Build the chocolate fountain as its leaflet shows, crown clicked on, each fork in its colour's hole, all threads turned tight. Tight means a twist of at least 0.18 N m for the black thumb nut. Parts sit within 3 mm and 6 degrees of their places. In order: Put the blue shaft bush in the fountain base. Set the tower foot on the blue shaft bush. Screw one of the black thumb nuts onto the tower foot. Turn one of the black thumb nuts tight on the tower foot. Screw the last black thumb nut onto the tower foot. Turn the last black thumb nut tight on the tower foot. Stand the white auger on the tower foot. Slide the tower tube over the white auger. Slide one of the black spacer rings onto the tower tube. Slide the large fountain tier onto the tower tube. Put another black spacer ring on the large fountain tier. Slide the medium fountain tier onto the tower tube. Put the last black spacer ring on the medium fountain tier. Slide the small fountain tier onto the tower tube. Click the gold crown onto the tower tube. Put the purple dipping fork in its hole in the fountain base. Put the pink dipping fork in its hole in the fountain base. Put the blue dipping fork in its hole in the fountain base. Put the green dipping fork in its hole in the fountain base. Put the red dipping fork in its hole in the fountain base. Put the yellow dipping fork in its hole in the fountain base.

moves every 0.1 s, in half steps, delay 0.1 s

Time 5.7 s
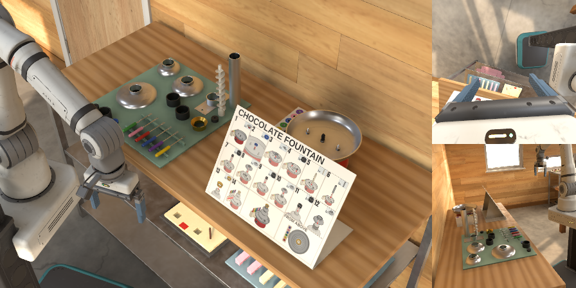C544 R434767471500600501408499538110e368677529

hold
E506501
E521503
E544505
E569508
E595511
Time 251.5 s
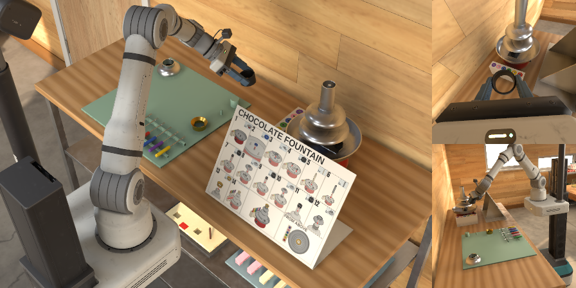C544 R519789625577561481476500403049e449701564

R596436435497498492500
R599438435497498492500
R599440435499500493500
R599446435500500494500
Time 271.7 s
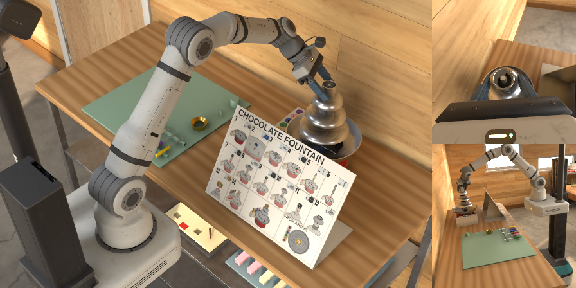C544 R573780593562574473460500408061e477701547

R455474520501500501500
R435486528501502504500
R418506534504508507500
R404534542507514513500
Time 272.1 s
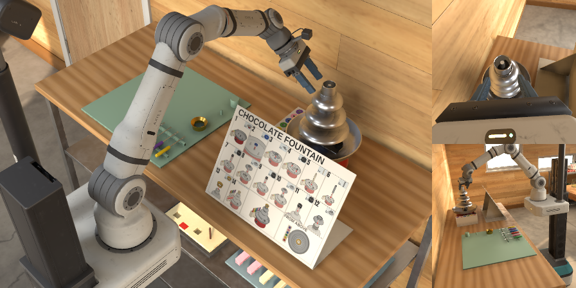C544 R561776598560575473459500409061e471698547

R395552542510520518511
R394564544513526524500
R392568545518530527500
R394570546521532527500
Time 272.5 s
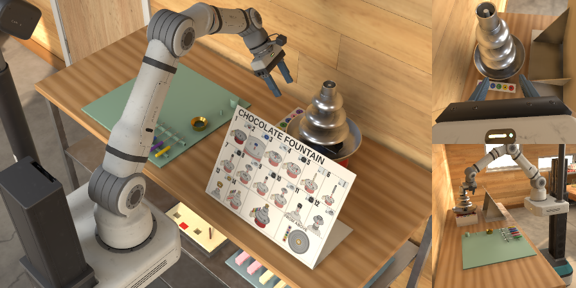C544 R539788607544585471444501417070e466699553

R394568544521532527500
R394570546523532526500
R395572548524530524500
R395570548527530521500
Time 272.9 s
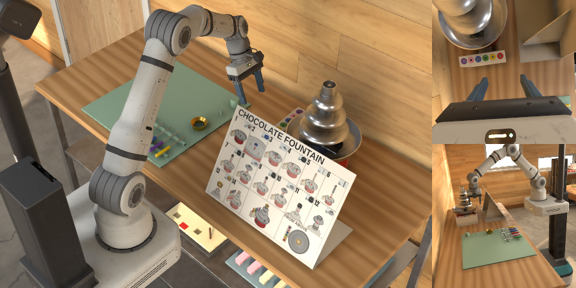C544 R515803617521595478426501433072e463702558

R397570549528530520500
R399572549527528518500
R401574548521524516500
R407574545516518510500
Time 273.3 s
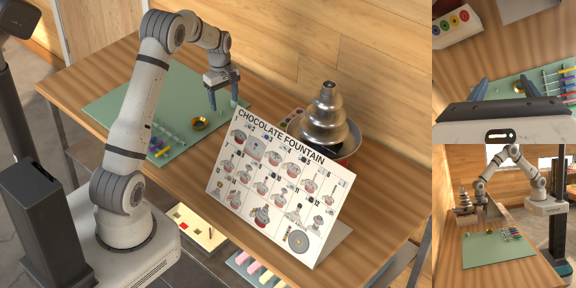C544 R493819627505600494413501450072e459704563

R415572539511512506500
R432566531
R450556521503502503500
R472538514
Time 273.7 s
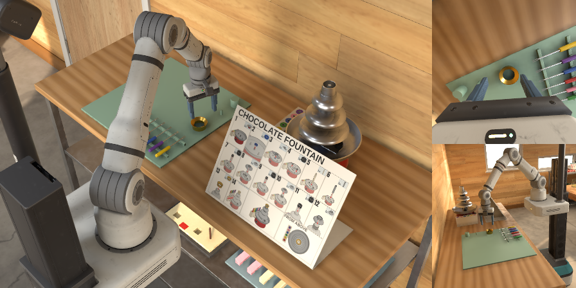C544 R476834635501600499410500457072e454709571

R489520506
R496508501
hold
hold
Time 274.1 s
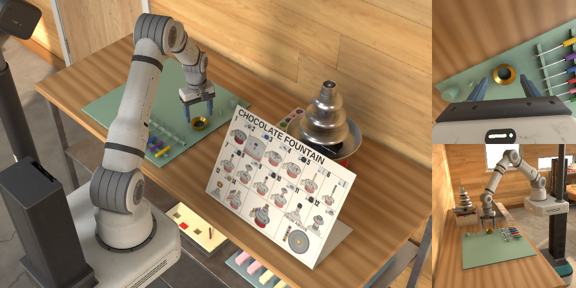C544 R473838636500600500410500457072e453713574

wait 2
R500504497
R500508497
R500518497
R499526499
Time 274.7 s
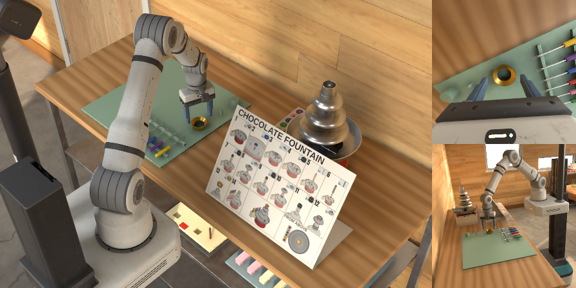C544 R473839636500600500410500457072e453713574

R499530499
R500526500
R500518500
R500510500
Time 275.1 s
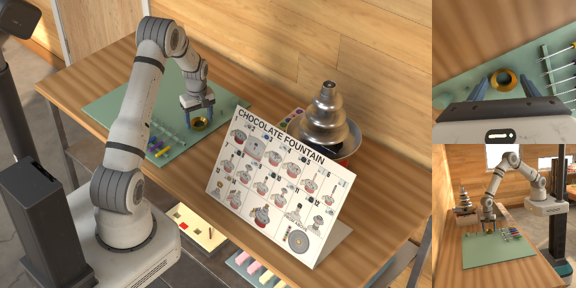C544 R473845636500600500410500457072e454716577

hold
hold
R501500499500500500481
hold
hold
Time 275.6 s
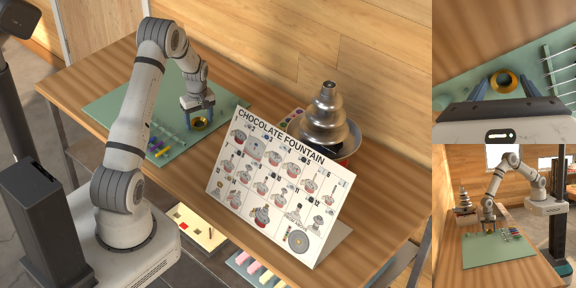C544 R473846636500600500410500457072e454717577

hold
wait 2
R497498500500500500493
R497498500500500500504
R500498500
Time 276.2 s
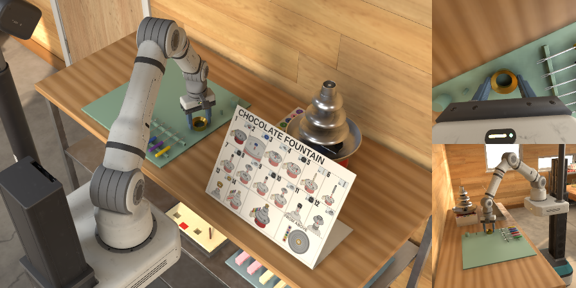C544 R473846635500600500410500457057e454717577

hold
hold
R500500500
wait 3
R500492500
R501482499
R507464496
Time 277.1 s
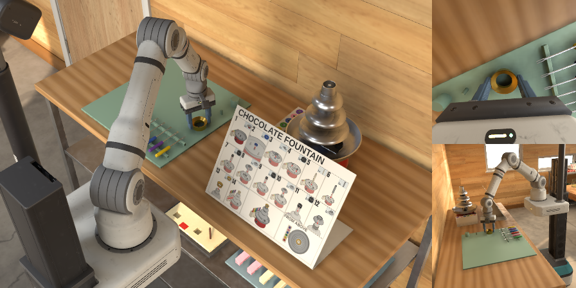C544 R473846636500600500410500457057e454717577

R516446493
R534430486
R554420478499500499500
R574416472494498497500
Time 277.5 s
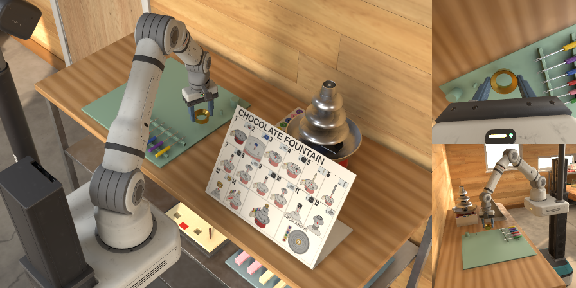C544 R477835634500600500410500457057e455711571

R586414468493498496500
R595416465490500496500
R598418462490500496500
R598420462489500494500
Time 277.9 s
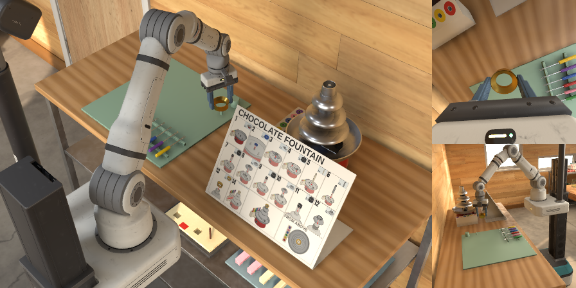C544 R495816627502600496410500456057e460703562

R596420461489500494500
R596420461492498494500
R598420462492498494500
R598420462489500494500
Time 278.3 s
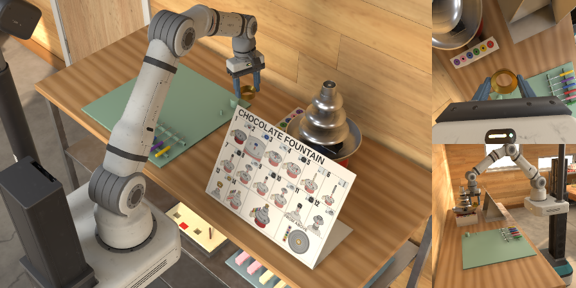C544 R517799619506599489410500456057e467701556

R598424462489500494500
R599426461492500494500
R601426459492500494500
R603432456493500496500
